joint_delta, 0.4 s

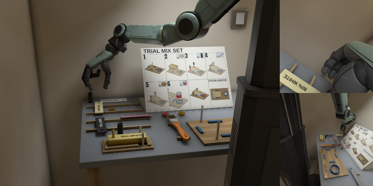R joints -59 37 50 31 -67 -56, 332 633 106, -4 -2 -100, -32 95 0, 45, tips 19 24 149, 31 88 150, 8 88 150, -13 49 80. Torso joints 824. Base. Camera -764 297 472, 93 12 -33, 13 -99 1

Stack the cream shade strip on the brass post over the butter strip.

R500504492493513508500t500499500m500500500r500500500 B500500500
